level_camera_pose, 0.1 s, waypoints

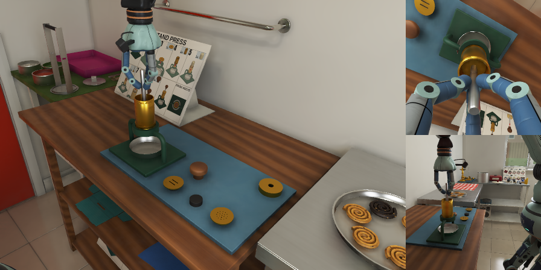R -142 278 743, 0 100 0, -69 0 73, 7, tips 0 -11 147, 11 6 147, -9 5 147. Base. Camera 1312, 2 50 87, 100 -4 0
R464570436500600500431500573007t500500500i500500500m500500500 B500500500

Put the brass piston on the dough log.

R464570436500600500431500573000t500509496i488493493m510494494 B500501500
